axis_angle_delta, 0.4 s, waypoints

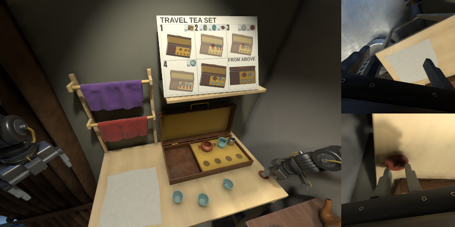R 367 -605 33, 38 15 -91, -37 93 0, 28. L 447 317 262, 0 0 -100, 75 -66 0, 110. Base. Head -14 35. Camera 135 -22 682, 79 -20 -58, -25 -97 0

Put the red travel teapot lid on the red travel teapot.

right position: 0.0 0.0 -0.7
left position: 0.0 0.0 0.0
